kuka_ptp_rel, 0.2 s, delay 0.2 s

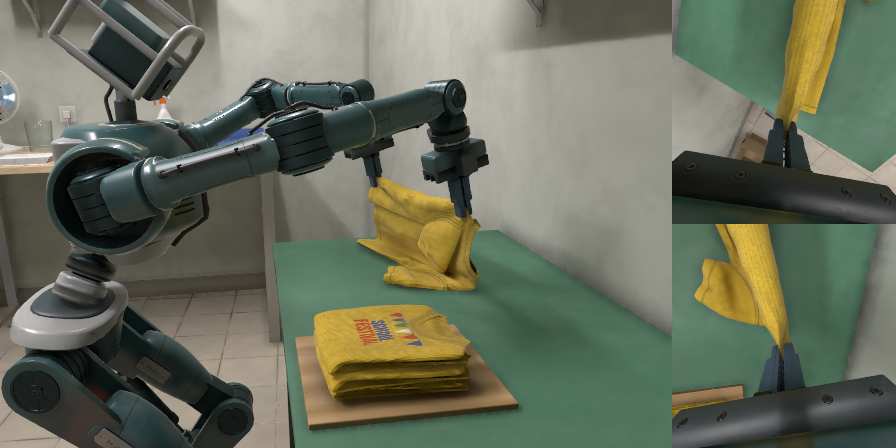R joints 106 13 -96 48 -81 86 -74, 646 -114 960, 23 7 -97, 92 30 24, 4. L joints 120 38 -109 89 101 -85 -24, 536 209 958, 22 8 -97, -93 -30 -23, 4. Torso joints 252. Base. Camera 322 -1084 1200, 9 96 -26, 100 -9 -2

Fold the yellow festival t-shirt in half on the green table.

R: PTP_REL {A1 0.73, A2 3.84, A3 -1.75, A4 7.92, A5 -1.04, A6 -3.87, A7 4.05}
R: GRIP(0.0)
L: PTP_REL {A1 0.47, A2 1.31, A3 -0.67, A4 4.90, A5 -2.87, A6 1.70, A7 3.81}
L: GRIP(0.7)
